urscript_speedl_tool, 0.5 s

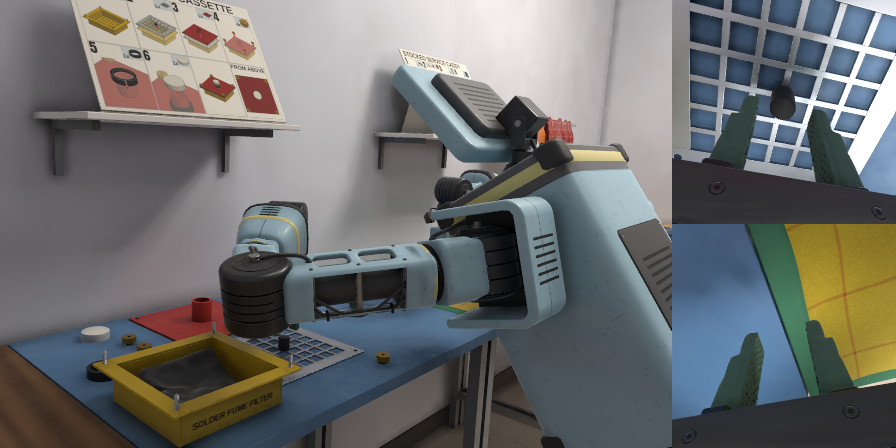R 294 320 1350, 1 100 0, 73 -1 68, 35. L -85 359 1029, 0 100 0, 67 0 75, 40. Base. Camera 410, 1 15 99, 100 -4 0

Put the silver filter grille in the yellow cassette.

speedl(in_tool([0.000, 0.000, 0.000, 0.00, 0.00, 0.00]), a=5) # right
rq_move(173) # right
speedl(in_tool([0.000, -0.003, 0.030, 0.00, 0.00, 0.00]), a=5) # left
rq_move(168) # left
set_base([0.000, 0.000, 0.000])
